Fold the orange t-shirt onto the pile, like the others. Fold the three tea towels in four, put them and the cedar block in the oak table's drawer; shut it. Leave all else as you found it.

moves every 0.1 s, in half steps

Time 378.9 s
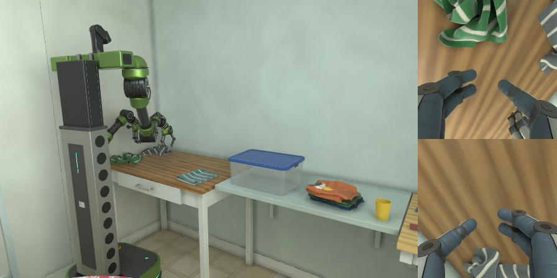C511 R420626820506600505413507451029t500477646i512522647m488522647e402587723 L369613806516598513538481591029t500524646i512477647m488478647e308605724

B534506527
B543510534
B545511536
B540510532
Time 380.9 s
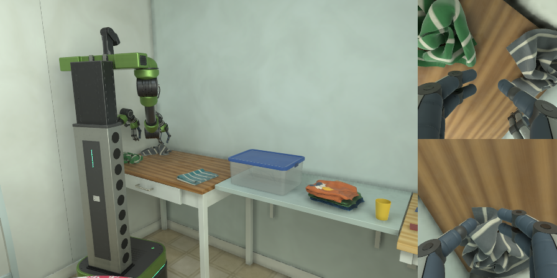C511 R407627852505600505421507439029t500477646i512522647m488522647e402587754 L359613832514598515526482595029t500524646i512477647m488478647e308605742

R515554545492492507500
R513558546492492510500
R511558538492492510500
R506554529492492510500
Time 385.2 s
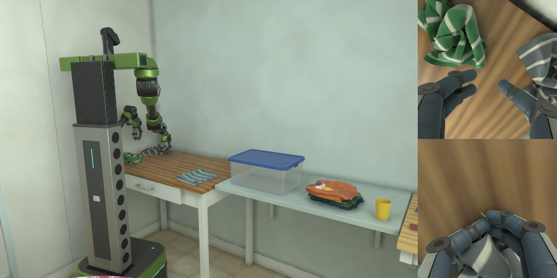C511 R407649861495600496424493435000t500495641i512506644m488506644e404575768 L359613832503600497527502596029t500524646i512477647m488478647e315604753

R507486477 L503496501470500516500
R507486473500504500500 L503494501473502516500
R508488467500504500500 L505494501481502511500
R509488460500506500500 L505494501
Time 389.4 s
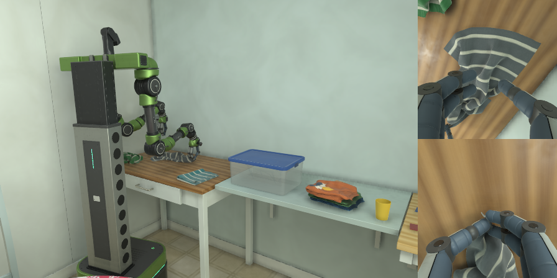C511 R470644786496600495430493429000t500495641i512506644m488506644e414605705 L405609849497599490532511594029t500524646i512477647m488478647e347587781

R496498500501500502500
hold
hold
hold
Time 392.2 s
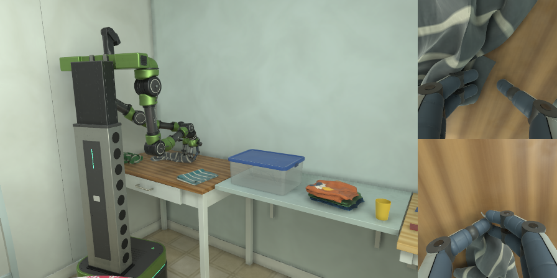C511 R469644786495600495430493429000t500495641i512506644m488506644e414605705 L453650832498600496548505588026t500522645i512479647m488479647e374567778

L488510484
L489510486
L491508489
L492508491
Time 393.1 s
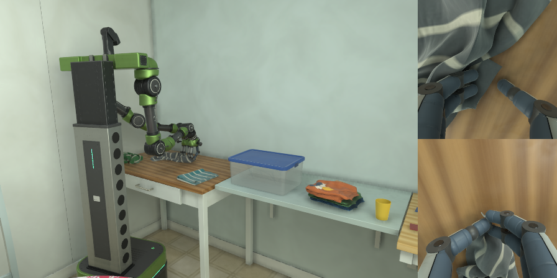C511 R469644786495600495430493429000t500495641i512506644m488506644e414605705 L452651830499600497548503588026t500523645i512479647m488479646e371571776

L494506494490500506500t500497500i500502500m500501500
L493506492490500506500t500494498i500505498m500504499
L490508492491500505500t500486495i500511496m500510497
L490508492t500480491i500516494m500516494
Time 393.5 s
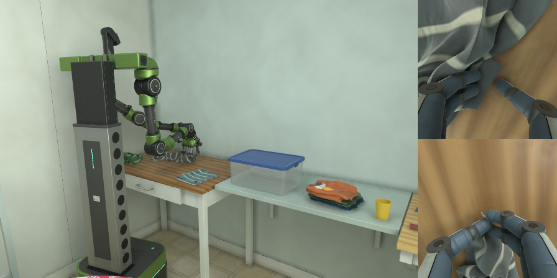C511 R469644786495600495430493429000t500495641i512506644m488506644e414605705 L452652829496600493547508588017t500517643i512484645m488483645e374567778

L491504493495500503500t500482493i500515495m500515495
L492498495495500503500t500486494i500512496m500513496
Lt500490496i500510497m500510497
L495496496495500503500t500491497i500509497m500509497
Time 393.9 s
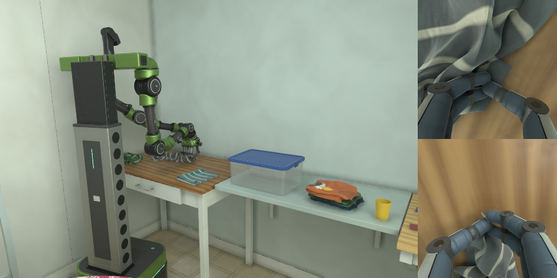C511 R469644786495600495430493429000t500495641i512506644m488506644e414605705 L451652828495599490547511587000t500502638i512495642m488496642e375566778

L495498496495500503500t500511508i500492505m500492505
L495496496t500507505i500496503m500497503
L494496494t500509506i500495504m500495504
L491498493t500503503i500500502m500500502
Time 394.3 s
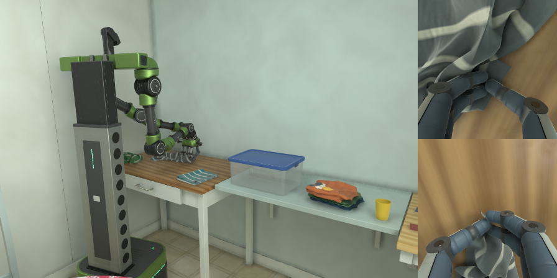C511 R469644786495600495430493429000t500495641i512506644m488506644e414605705 L451652828493599488547514587000t500506642i512492645m488493645e376563780

Lt500502503i500502501m500501501
Lt500500502i500504500m500504500
Lt500499501i500505500m500504500
Lt500498501m500504500
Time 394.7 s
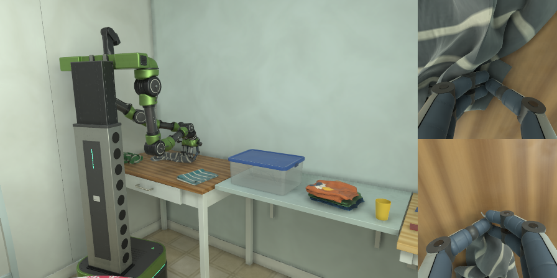C511 R469644786495600495430493429000t500495641i512506644m488506644e414605705 L451651828493599488547514587000t500506644i512494646m488495646e375565779

Lt500498501i500505500m500504500
Lt500497501i500505500m500505500
Lt500497501
Lt500495498i500506497m500505498
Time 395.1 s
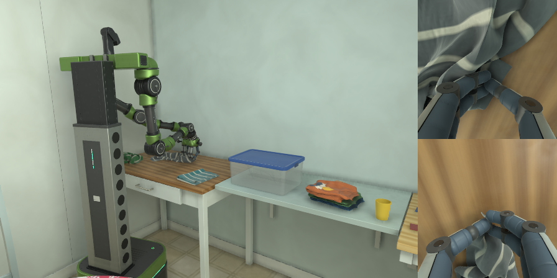C511 R469644786495600495430493429000t500495641i512506644m488506644e414605705 L451651828493599488547514587000t500505646i512496648m488496648e375565779

Lt500485492i500514493m500514493
Lt500476485i500522488m500521488
Lt500475484i500522487m500522487
Lt500477485i500521488m500521488
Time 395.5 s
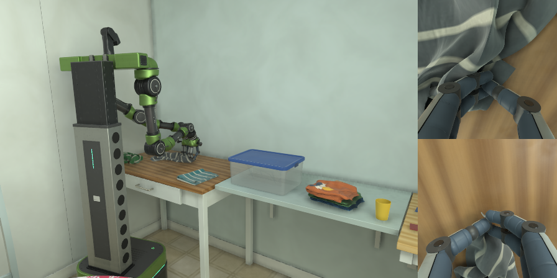C511 R469644786495600495430493429000t500495641i512506644m488506644e414605705 L451651828493599488547514587000t500500643i512499646m488499646e375565779

Lt500479486
Lm500519489
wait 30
R495498503 L491502501 B500500499
R491498508500498500500 L487502505 B500499497
R486500515500496500500 L477502512500498500500 B499497494
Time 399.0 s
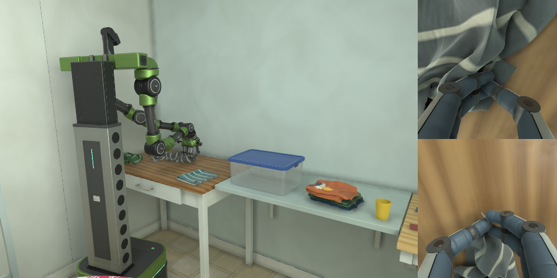C511 R469644786495600495430493429000t500495641i512506644m488506644e414605705 L451652828493599488548514587000t500500643i512500646m488500646e375565779

R480500521500494500500 L469502518500496500500 B498496491
R474500530500494500500 L463502524500494500500 B498495488
R468498536500494500500 L456502528500492500500 B498494486
R460498542500492500500 L447502536500492500500 B498493484
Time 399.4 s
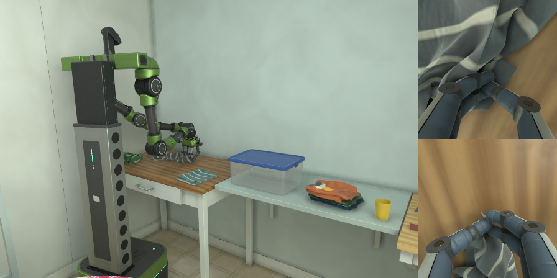C511 R470644785495600495430493429000t500495641i512506644m488506644e416604703 L452652827493599488548514587000t500500643i512500646m488500646e375570777

R456498547500492500500 L440502540500490500500 B497492482
R450498553500490500500 L433502545500490500500 B497491480
R448498557502490499500 L429500549500490500500 B497491478
R445498561502488499500 L426502551500490500500 B497491477
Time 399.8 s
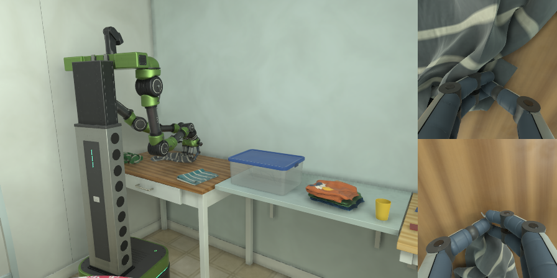C511 R470644785495600495429493430000t500495641i512506644m488506644e420604701 L452652827493599488548514587000t500500643i512501645m488500645e374577775

R442498563500488500500 L423502555500488500500 B497490476
R440498566500488500500 L420500557500488500500 B496490476
R440498566500488500500 L418500558500486500500 B496490476
R440500566500488500500 L418502558500488500500 B496490476
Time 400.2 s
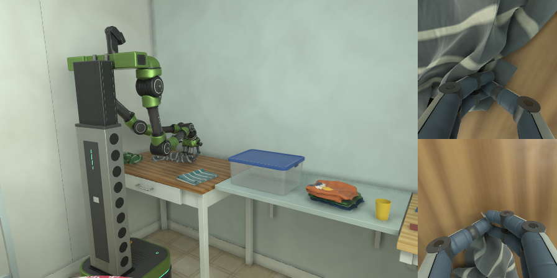C511 R470644785495600495429493430000t500495641i512506644m488506644e423603698 L452652826493599488548514587000t500500643i512501645m488500645e374582773

R440498566501488502500 L418502558500488500500 B497489476
R441498565501488502500 L420502557500488500500 B497490476
R443498564501488502500 L423502555500488500500 B497490477
R445498561502488499500 L427500553500488500500 B497491479
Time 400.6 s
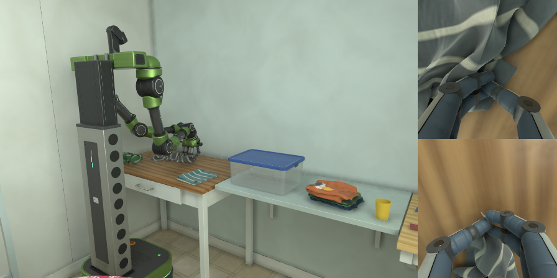C511 R470644785495600495429492430000t500495641i512506644m488506644e427602697 L452652827493599488548514587000t500500643i512501645m488500645e375586770

R450498556502488499500 L432500550500490500500t500480487 B497492481
R454498551502490499500 L438500544500490500500 B497493482
R458498546500492500500 L445502540500492500500 B497493484
R463500539500492500500 L451502534501492502500 B498494486
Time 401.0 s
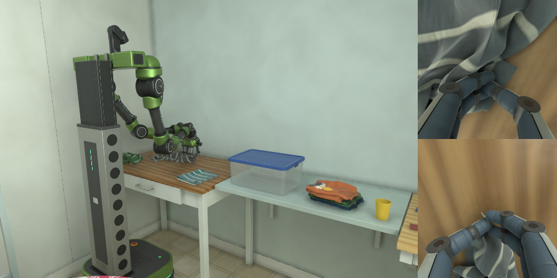C511 R470644785495600495430493429000t500495641i512506644m488506644e429600696 L451652827494599487547514587000t500500643i512501645m488500645e376589769

R470498532 L459500529501494502500 B498495489
R478500525500496500500 L467500522 B499496491
R484498519 L475500517500496500500 B499497494
R488498512500498500500 L485502509
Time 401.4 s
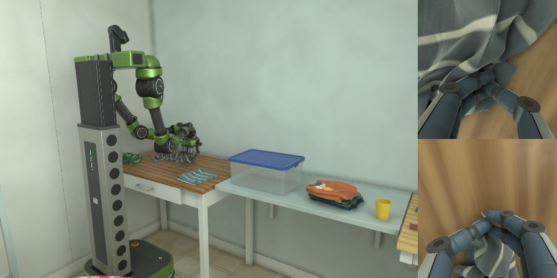C511 R469644786495600495430493429000t500495641i512506644m488506644e430599696 L450652828493599488547514587000t500500643i512501645m488500645e376590768

hold
hold
hold
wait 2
L499498498
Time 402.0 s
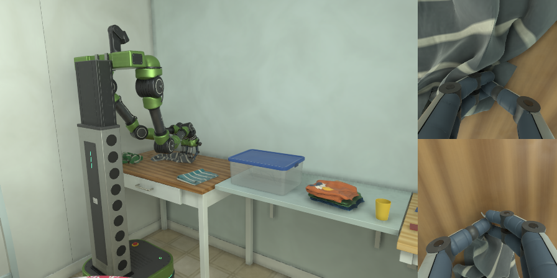C511 R469644786495600495430493429000t500495641i512506644m488506644e430599696 L450652828493599488547514587000t500500643i512501645m488500645e376590768

hold
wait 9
R495498491 L504500500502502499500
R492498484 L509502499503504498500
R489498474500504500500 L515502502507504496500
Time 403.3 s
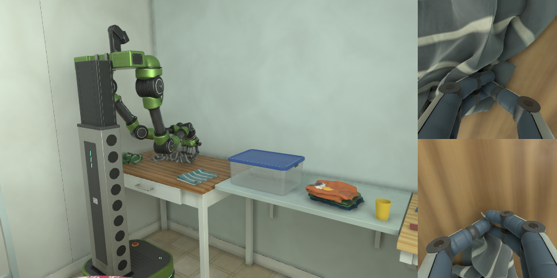C511 R468644785495600495430493429000t500495641i512506644m488506644e430600695 L451652828494599489548513587000t500500643i512501645m488500645e376590768

R489498469500508500500 L520502502507502496500
R488498468500510500500 L525502503509500495500
R487500466500510500500 L528502504509500495500
R487500466500510500500 L529502506507500496500
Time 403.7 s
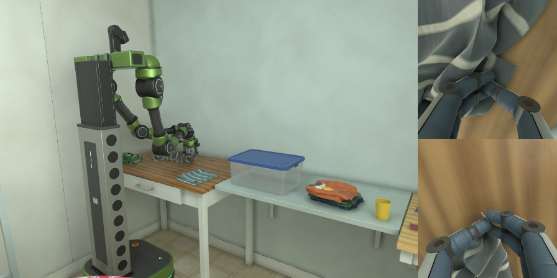C511 R466644780495600495427493432000t500495641i512506644m488506644e428601691 L455652829496600493548508587000t500500643i512501645m488500645e378589768

R487500463500512500500 L527502507507500496500
R488500465500512500500 L527502507505500497500
R488500465500512500500 L524502504505500497500
R490500476 L518502503
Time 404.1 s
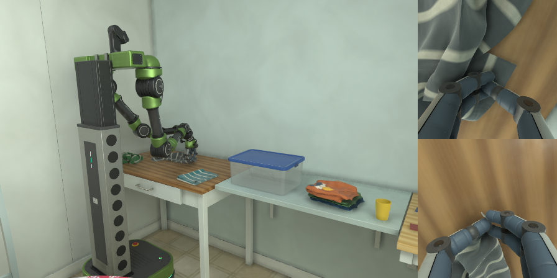C511 R464644774495600496422493438000t500495641i512506644m488506644e426603686 L459652831498600496549505587000t500500643i512501645m488500645e380587768

hold
L503502498502500499500
hold
L499502498
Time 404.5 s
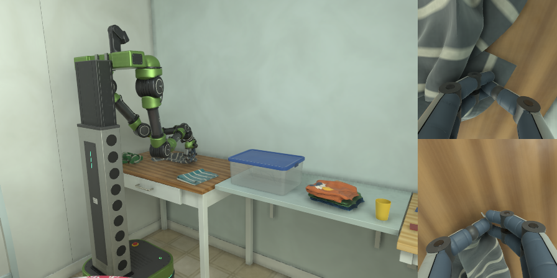C511 R464644773494600496422493438000t500495641i512506644m488506644e425603684 L460652831498600497549503587000t500500643i512501645m488500645e381587769

hold
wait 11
L499494498i500518490
L499488498500502500500t500485491i500513493m500514493
R499498498 L498484504500510500500t500502499i500497499m500498499
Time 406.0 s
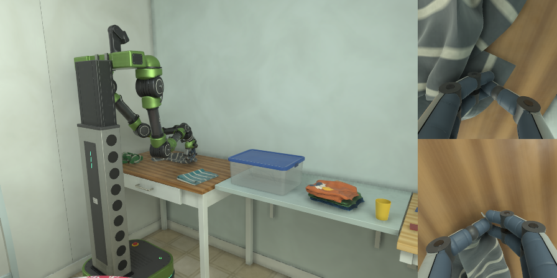C511 R464644774494600496422493438000t500495641i512506644m488506644e425603684 L460651831498600497549504587000t500500643i512500646m488500646e381587769

L496484509498520501500t500507502i500494501m500495501
L495490515498530501500t500516503i500485501m500486501
L496494516498532501500t500508503i500494501m500494501
L496498512t500513501i500488500m500488500
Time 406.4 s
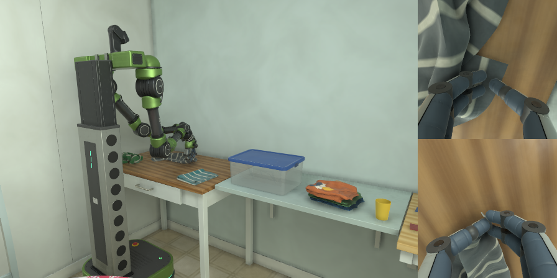C511 R464644773494600496422493438000t500495641i512506644m488506644e425603684 L460649833497600497562505578004t500512646i512490647m488490647e381586770

L497498507500512500500t500514500i500486500m500486500
hold
hold
hold
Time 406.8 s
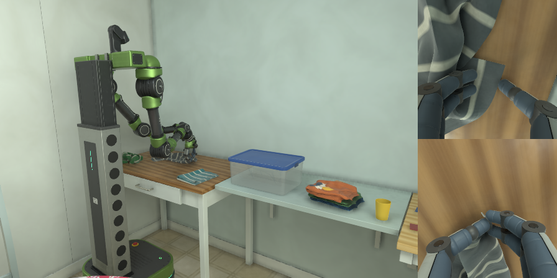C511 R464644773494600496422493438000t500495641i512506644m488506644e425603684 L459649834497600497564505576030t500525646i512477647m488477647e380586771

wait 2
L499500498
L499506498
L499512498
L499514498
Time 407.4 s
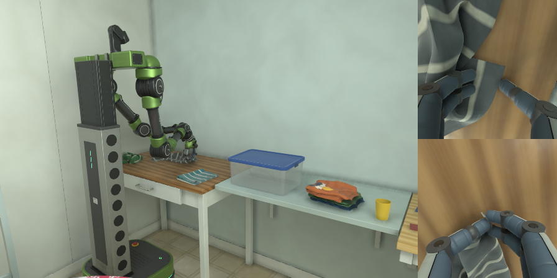C511 R464644773494600496422493438000t500495641i512506644m488506644e425603684 L460650834497600497564505576032t500525646i512476647m488476647e381586771

L498512497
hold
L496506498
L496506498498500501500
hold
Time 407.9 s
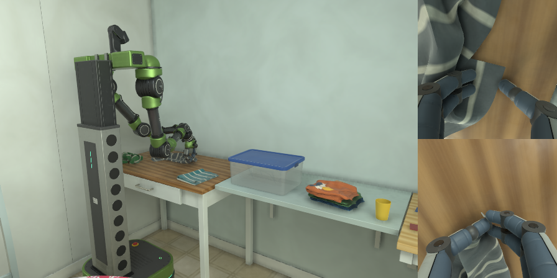C511 R464644773494600496422493438000t500495641i512506644m488506644e425603684 L460651834497600497564504577031t500524645i512476647m488476647e381586771

hold
Lt500501501
Lt500499500i500502499m500502499
L495506496t500491498i500508498m500508498
L494506494t500484495i500513496m500513496
L493504492497500502500t500477490i500518494m500518494
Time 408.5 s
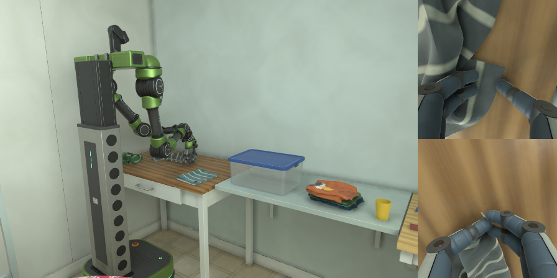C511 R464644773494600496422493438000t500495641i512506644m488506644e425603684 L460652834497600497564504577023t500521644i512480646m488480646e380586771

Lt500480491i500517494m500517494
L497498495t500486494i500513496m500513496
L495498496498500501500t500489496i500511497m500511497
hold
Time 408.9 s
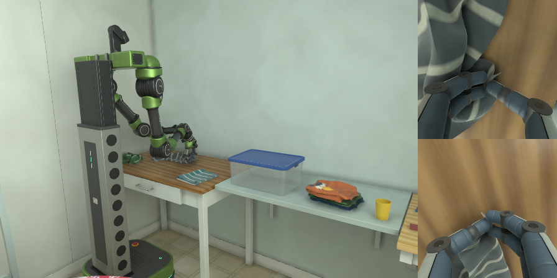C511 R464644773494600496422493438000t500495641i512506644m488506644e425603684 L459652833496600495564506576000t500507640i512491643m488491643e380586771

L495500496498500504500t500487494i500512495m500512495
L495500496t500486493i500512495m500513495
L496500493498500504500i500513495
L494498494497500502500
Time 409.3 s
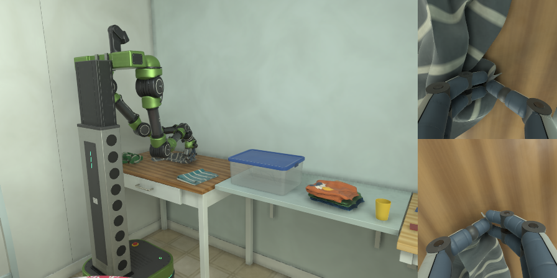C511 R464644773494600496422493438000t500495641i512506644m488506644e425603684 L458652833495600494564508576000t500507640i512492643m488492644e381586771

L494498494t500485493
L494498494m500513494
Li500513494
L497498495t500484492m500514494
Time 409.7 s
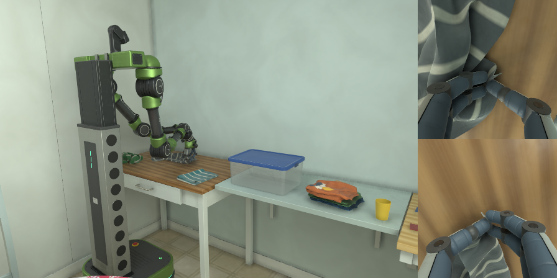C511 R464644773494600496422493438000t500495641i512506644m488506644e425603684 L458652832494600493564509576000t500507641i512492644m488492644e380586771

hold
L499498498i500514494
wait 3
Lm500515493
hold
L501498497
hold
hold
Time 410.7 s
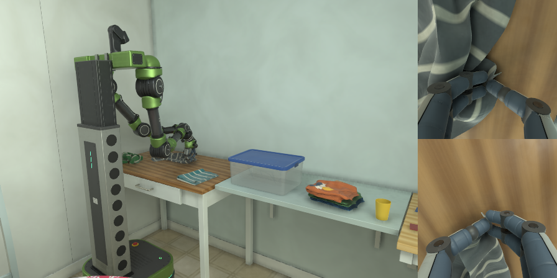C511 R464644773494600496422493438000t500495641i512506644m488506644e425603684 L458652832494600493564509576000t500507641i512492644m488492644e380586771

R500494500 L498492497
R502490499 L496484498502498499500
R502482499502500499500 L493476497502496499500
R503478498 L492470495503496498500
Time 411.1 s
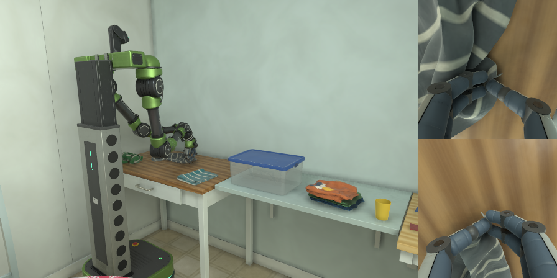C511 R464643773495600496422493438000t500495641i512506644m488506644e426603684 L458650831494600493563509577000t500507641i512492644m488492644e380587770

R503472498501500497500 L492464495503496498500
R506470499502502496500 L492458495503496498500
R508464498505502492500 L489452497503494493500
R511458496507504489500 L486446497506492490500
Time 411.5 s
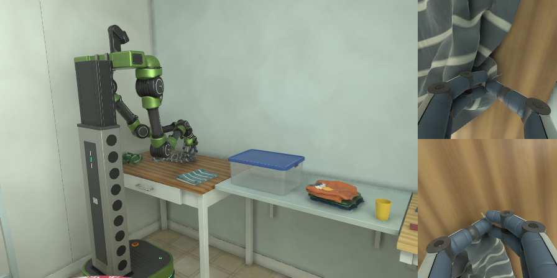C511 R465638774497600497421496439000t500495641i512506644m488506644e426603685 L457644831496600495562506579000t500507641i512492644m488492644e378589769

R515450494508506486500 L482438497508492486500
R518442491507506484500 L480428498510492485500
R521436492509506483500 L476422498509492483500
R525430492509506483500 L474414499509492483500
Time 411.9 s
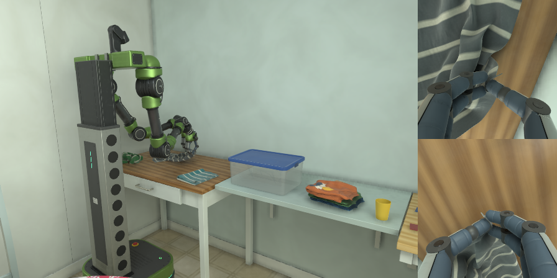C511 R468629773505600502419505441000t500495641i512506644m488506644e425603684 L454633831505600500558497581000t500507641i512492644m488492644e373592765

R528426492509506483500 L474410499509490483500
R528422492509506483500 L476408498510490485500
R529420494509506483500 L478406499510492485500
R528418497510506485500 L479406496510492485500
